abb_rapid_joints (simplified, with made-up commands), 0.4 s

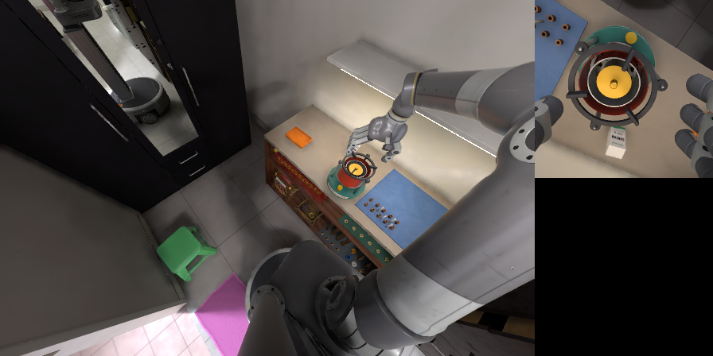R joints -2 26 19 98 -28 68 -100, 585 165 318, -1 0 -100, -29 96 0, 112, tips 0 -70 176, 30 65 178, 0 65 178, -30 65 178. Torso joints 763. Base. Camera -10 198 906, 37 30 -88, 64 -77 0
MoveAbsJ [-2.3,26.3,19.3,97.6,-28.3,68.2,-100.4], v10, fine, tool0;
g_MoveTo 112.2;
Set_thumb [0.0,-70.2,176.1];
Set_index [30.3,65.3,178.0];
Set_middle [0.0,65.3,178.0];
Set_ring [-30.3,65.3,178.0];
Set_torso [763.2];
Set_base [0.0,0.0,0.0];

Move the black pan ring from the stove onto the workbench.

MoveAbsJ [0.8,33.6,19.1,93.7,-30.0,64.2,-108.9], v200, fine, tool0;
g_MoveTo 103.3;
Set_thumb [0.0,-64.9,176.0];
Set_index [30.3,62.4,178.0];
Set_middle [0.0,62.4,178.0];
Set_ring [-30.3,62.4,178.0];
Set_base [0.1,0.0,0.0];
